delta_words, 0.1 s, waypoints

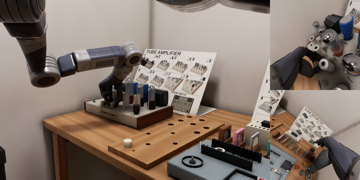R 402 11 486, 0 100 0, 69 0 73, 96, tips 15 -12 123, 21 106 124, 4 106 125, -13 107 122, -28 104 102. L -89 274 994, 0 100 0, 73 0 -68, 18, tips 14 -29 124, 24 -62 125, 7 -61 125, -10 -43 56, -22 -42 51. Base. Camera 342, 0 22 98, 100 0 0

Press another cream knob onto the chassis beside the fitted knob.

R near 1 tipaway 0 L right 1 up 1 tipaway 0 close 13t500501500i500499500m500499500r500501500l500500500 B500500500
